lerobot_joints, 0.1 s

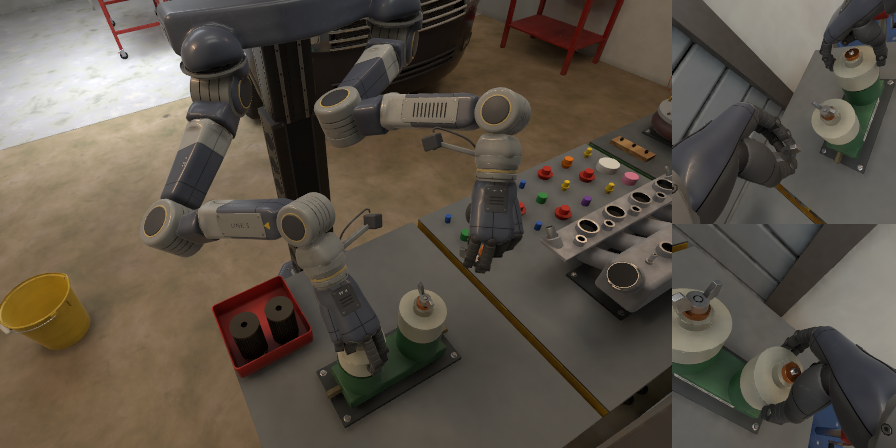R joints 40 64 -68 89 41 -78 34, 597 -189 1004, 0 1 -100, 100 5 0, 76, tips 15 2 124, 24 93 125, 6 93 125, -10 43 56, -22 42 51. L joints -49 85 72 77 -48 -87 -59, 598 34 1089, 0 0 -100, -80 60 0, 11, tips 15 -32 124, 24 -58 125, 6 -59 125, -10 -43 56, -22 -41 51. Torso joints 623. Base. Camera 880 -346 1622, -63 29 -72, 47 88 -6
{"right_j1.pos": 40.2, "right_j2.pos": 64.0, "right_j3.pos": -67.6, "right_j4.pos": 88.5, "right_j5.pos": 41.0, "right_j6.pos": -78.3, "right_j7.pos": 34.1, "right_grip.pos": 79, "right_thumb_x.pos": 15.1, "right_thumb_y.pos": 1.9, "right_thumb_z.pos": 124.5, "right_index_x.pos": 24.2, "right_index_y.pos": 93.1, "right_index_z.pos": 125.2, "right_middle_x.pos": 6.1, "right_middle_y.pos": 93.2, "right_middle_z.pos": 125.4, "right_ring_x.pos": -10.0, "right_ring_y.pos": 42.7, "right_ring_z.pos": 56.2, "right_little_x.pos": -21.9, "right_little_y.pos": 42.1, "right_little_z.pos": 50.9, "left_j1.pos": -48.9, "left_j2.pos": 85.2, "left_j3.pos": 72.4, "left_j4.pos": 76.9, "left_j5.pos": -48.4, "left_j6.pos": -87.3, "left_j7.pos": -59.3, "left_grip.pos": 12, "left_thumb_x.pos": 15.2, "left_thumb_y.pos": -32.2, "left_thumb_z.pos": 124.1, "left_index_x.pos": 24.0, "left_index_y.pos": -58.0, "left_index_z.pos": 125.0, "left_middle_x.pos": 5.7, "left_middle_y.pos": -59.2, "left_middle_z.pos": 125.3, "left_ring_x.pos": -10.4, "left_ring_y.pos": -42.5, "left_ring_z.pos": 55.7, "left_little_x.pos": -21.9, "left_little_y.pos": -41.5, "left_little_z.pos": 50.7, "t1.pos": 622.6, "forward.pos": 0.0, "left.pos": 0.0, "turn_left.pos": 0.0}

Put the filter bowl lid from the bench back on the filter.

{"right_j1.pos": 40.2, "right_j2.pos": 63.4, "right_j3.pos": -68.0, "right_j4.pos": 88.4, "right_j5.pos": 40.4, "right_j6.pos": -77.7, "right_j7.pos": 34.0, "right_grip.pos": 64, "right_thumb_x.pos": 15.6, "right_thumb_y.pos": 25.5, "right_thumb_z.pos": 123.5, "right_index_x.pos": 22.9, "right_index_y.pos": 78.8, "right_index_z.pos": 126.2, "right_middle_x.pos": 6.1, "right_middle_y.pos": 83.7, "right_middle_z.pos": 124.3, "right_ring_x.pos": -10.5, "right_ring_y.pos": 42.1, "right_ring_z.pos": 56.6, "right_little_x.pos": -21.6, "right_little_y.pos": 42.2, "right_little_z.pos": 51.1, "left_j1.pos": -49.0, "left_j2.pos": 85.2, "left_j3.pos": 72.4, "left_j4.pos": 76.9, "left_j5.pos": -48.4, "left_j6.pos": -87.3, "left_j7.pos": -59.3, "left_grip.pos": 0, "left_thumb_x.pos": 15.5, "left_thumb_y.pos": -41.5, "left_thumb_z.pos": 121.6, "left_index_x.pos": 23.1, "left_index_y.pos": -54.3, "left_index_z.pos": 123.8, "left_middle_x.pos": 5.6, "left_middle_y.pos": -52.5, "left_middle_z.pos": 122.4, "left_ring_x.pos": -10.2, "left_ring_y.pos": -42.4, "left_ring_z.pos": 55.7, "left_little_x.pos": -21.5, "left_little_y.pos": -41.5, "left_little_z.pos": 50.7, "t1.pos": 622.7, "forward.pos": 0.0, "left.pos": 0.0, "turn_left.pos": 0.0}
